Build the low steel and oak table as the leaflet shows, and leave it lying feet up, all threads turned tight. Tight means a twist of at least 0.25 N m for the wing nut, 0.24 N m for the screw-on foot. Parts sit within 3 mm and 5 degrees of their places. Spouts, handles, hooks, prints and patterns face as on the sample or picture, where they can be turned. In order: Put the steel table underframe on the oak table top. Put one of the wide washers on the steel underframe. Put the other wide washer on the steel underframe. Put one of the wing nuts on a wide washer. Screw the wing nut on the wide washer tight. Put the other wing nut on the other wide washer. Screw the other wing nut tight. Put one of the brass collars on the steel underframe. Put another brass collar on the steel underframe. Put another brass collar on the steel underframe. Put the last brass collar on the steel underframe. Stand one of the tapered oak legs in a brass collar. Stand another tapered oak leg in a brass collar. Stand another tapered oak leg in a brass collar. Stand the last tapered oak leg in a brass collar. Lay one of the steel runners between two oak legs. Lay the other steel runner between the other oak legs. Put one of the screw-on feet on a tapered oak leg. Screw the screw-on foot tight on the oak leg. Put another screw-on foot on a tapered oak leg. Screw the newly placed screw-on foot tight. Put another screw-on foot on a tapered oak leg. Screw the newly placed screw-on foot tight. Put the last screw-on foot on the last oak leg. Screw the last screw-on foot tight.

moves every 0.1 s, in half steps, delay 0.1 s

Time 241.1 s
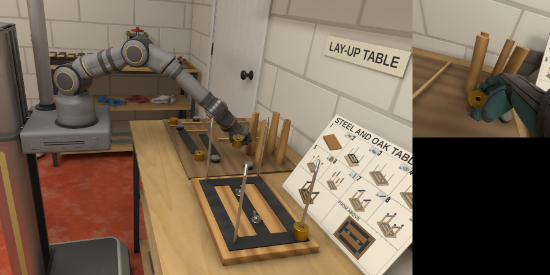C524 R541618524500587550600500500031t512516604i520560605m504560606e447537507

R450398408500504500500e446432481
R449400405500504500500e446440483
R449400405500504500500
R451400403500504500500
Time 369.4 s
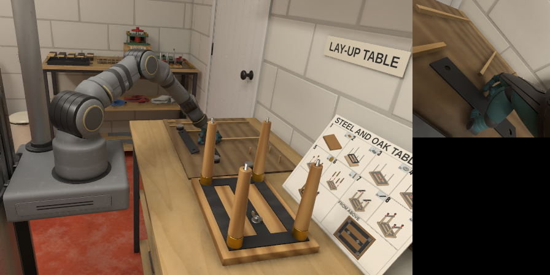C524 R517640552500600500597500526027t513512591i513567591m505537562e456548489

Rt500500501i500495500
Rt500498500i500495500
hold
Rt500498500i500496501
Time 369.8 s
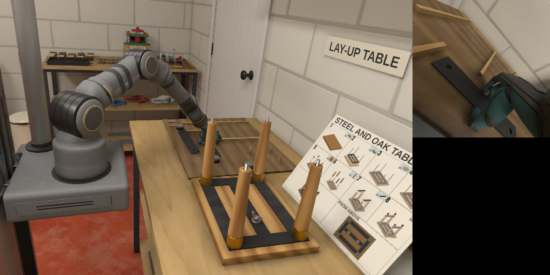C524 R517641552500600500597500526022t513514590i514561591m505537562e456549489

Rt500503500i500497500
Rt501510498i502491497m500500498
Rt502517496i503486493m500500497
Rt502517495i503485492
Rt502519494i503483492m500500497
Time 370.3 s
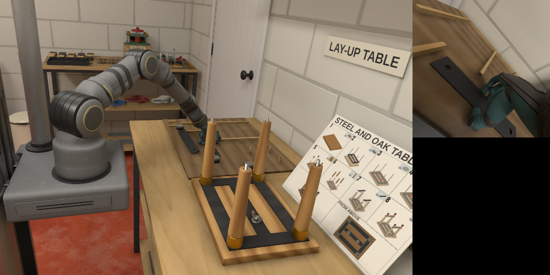C524 R516641552500600500597500526020t514515590i515559591m505537560e456548489

Ri503482492m500500497
hold
Rm500500497
hold
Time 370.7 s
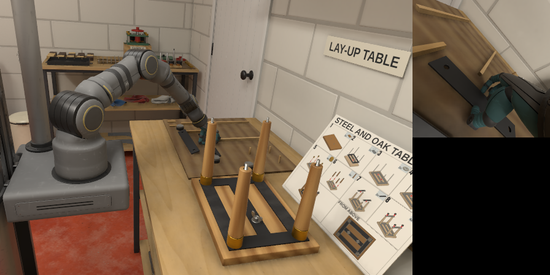C524 R516640552500600500597500526019t515516591i518559591m505537557e456548489

hold
R500492500t500519493i500482491m500500498
R500482500
R503472500
R504458498m500501498
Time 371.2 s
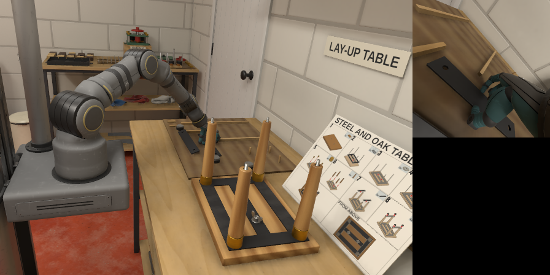C524 R516640552500600500597501526019t513516591i517559592m505537554e455547489

R508438499
R512416502500502500500
R517388504
R520368504500504500500
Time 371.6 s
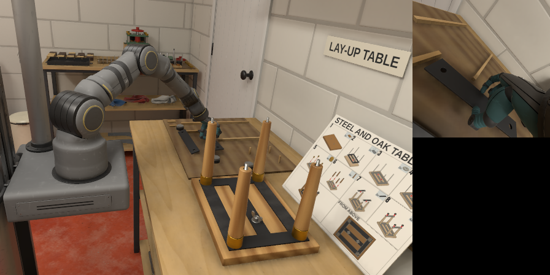C524 R518630552500600500597500526020t513516592i517559592m505538552e456542486

R523356504500504500500t503519492
R526350501500504500500
R526350491500508500500
R529354475500512500500
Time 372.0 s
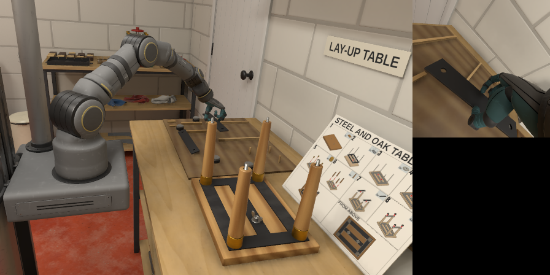C524 R521609553500600500597500523020t514516592i517559592m505538552e456535481

R533364449500520500500
R536376423500526500500
R540394400500534500500
R540410382500538500500
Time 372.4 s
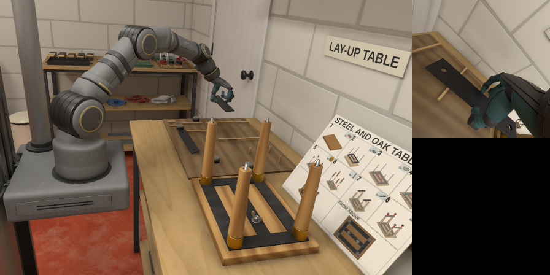C524 R526588545500600500599500513020t514516592i517559592m505538552e455528474

R539428370500542500500
R539440363500542500500t503519492
R539452358499544502500
R537460353499544502500
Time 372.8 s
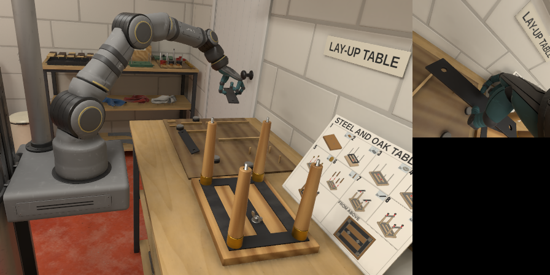C524 R532577526500600500600500491020t514516592i517559592m505538552e453520466

R536466352499546502500
R535472349500546500500
R534476351500546500500
R534480351500544500500
